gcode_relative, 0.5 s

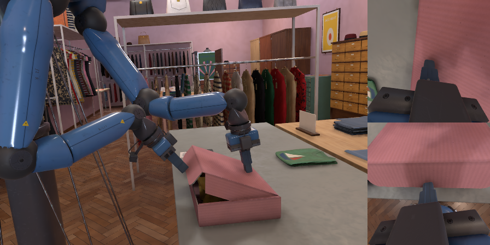R 366 -52 124, 61 11 -79, 18 -98 0, 0. L 577 -47 101, 16 0 -99, -99 -1 -16, 0. Base. Camera 326 -892 430, 6 98 -19, 99 -8 -7

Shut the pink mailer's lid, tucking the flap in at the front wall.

T1 G91 G1 X5.3 Y0.4 Z-9.0
T2 G91 G1 X-0.4 Y0.0 Z-0.9
